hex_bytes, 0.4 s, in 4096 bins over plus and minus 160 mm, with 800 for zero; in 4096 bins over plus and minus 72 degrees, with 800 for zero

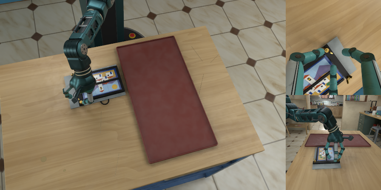R -211 986 460, -30 95 -7, -69 -16 71, 51, tips 0 -35 153, 29 17 152, -29 17 153. Base. Camera 1028, 5 90 43, 100 -5 0

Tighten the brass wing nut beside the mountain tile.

84C80B73382382078BCBE8008497F37927BC7FB8807B97FB800800800
